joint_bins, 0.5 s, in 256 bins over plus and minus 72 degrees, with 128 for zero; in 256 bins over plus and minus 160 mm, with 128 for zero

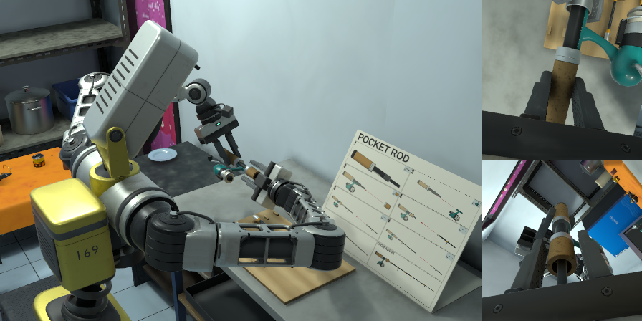R joints 79 26 -98 89 16 28 7, 458 115 170, 0 100 0, -59 1 -80, 38. L joints 116 62 -110 109 109 -64 129, 459 208 174, 24 -39 -89, -96 2 -26, 25. Torso joints 342. Base. Camera -353 -1099 936, 48 75 -45, 83 -55 -3

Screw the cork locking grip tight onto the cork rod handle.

114 129 147 129 90 126 52 89 128 128 128 128 128 128 128 1 130 128 128 128
